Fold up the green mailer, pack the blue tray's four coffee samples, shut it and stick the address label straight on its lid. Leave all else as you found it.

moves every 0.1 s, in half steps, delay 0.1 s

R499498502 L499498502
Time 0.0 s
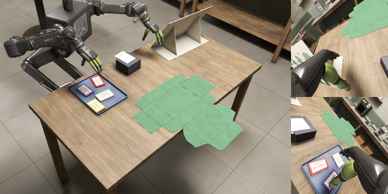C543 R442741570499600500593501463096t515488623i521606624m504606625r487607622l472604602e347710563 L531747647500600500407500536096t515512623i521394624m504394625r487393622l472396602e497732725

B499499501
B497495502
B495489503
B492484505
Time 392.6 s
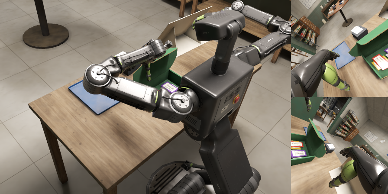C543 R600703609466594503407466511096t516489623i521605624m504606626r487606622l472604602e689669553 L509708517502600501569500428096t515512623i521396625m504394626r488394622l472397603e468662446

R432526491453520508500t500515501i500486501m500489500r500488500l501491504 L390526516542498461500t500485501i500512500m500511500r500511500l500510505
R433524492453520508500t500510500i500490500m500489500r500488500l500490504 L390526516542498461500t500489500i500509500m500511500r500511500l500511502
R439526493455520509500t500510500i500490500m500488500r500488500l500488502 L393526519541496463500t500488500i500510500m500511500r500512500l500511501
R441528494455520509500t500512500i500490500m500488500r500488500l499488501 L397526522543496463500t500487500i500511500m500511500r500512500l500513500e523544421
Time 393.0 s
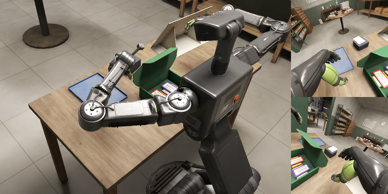C543 R586708607460588476412469536065t515508625i521586626m504590626r487589622l473589609e684674562 L487714522529591529570501429066t515492625i521412626m504410626r488410622l473413609e466680420

R441526494453520510500t500510500i500489500m500488500r500488500l500491499 L397526520544496461500t500489500i500510500m500512500r500512500l500511500e517532447
R441526494455518509500t500509500i500494500m500488500r500489500l500492499 L396526518543496463500t500492500i500511500m500512500r500512500l500506500
R442526492458518508500t500502500i500494500m500495500r500495500l500496500 L398526518540496464500t500498499i500503499m500502499r500506500l500501500
R444524491460518508500t500503500m500495500r500497500l500497500 L402522518538496466500t500501500i500503500m500502500l500501500e499552510
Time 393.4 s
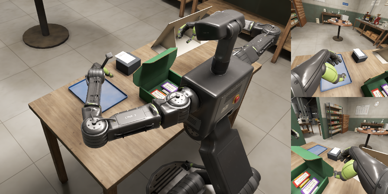C543 R572714605450573454420480557039t515520625i521574626m504574626r487574622l473576609e678683570 L466720527550567554572502431038t515479625i521426626m504425626r488426622l472425609e470688408

R444524491458518508500t500505499i500495499m500498499 L430516509528496477500t500494499i500506499m500504499r500502500e501552511
R443528488455518509500t500501500i500499500m500498500 L470506501t501479495i499514498m500509499
R459518491468514507500t500500499r500499500 L496496499t500499500i500501500m500501500
Rt500499500i500501500 Lm500500501
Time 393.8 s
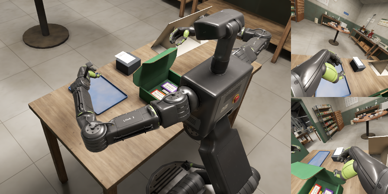C543 R559719603439553441429496570034t515523625i521570626m504572625r488572622l473574609e672694576 L454722530557551564573503432019t516467622i521435624m504430625r488428622l472426609e470697410

L503498497500498500500
hold
R501498498500500500500
L500498500
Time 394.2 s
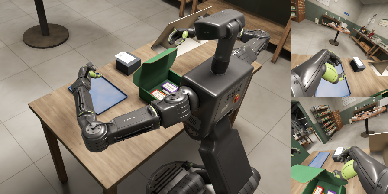C543 R559719603438551441430498571034t515522624i521571625m504572626r488572622l473574609e671695576 L455722530557551565574503433033t515477624i521429625m504429626r488428622l472426609e470697410

hold
hold
L503496499
hold
L503498499
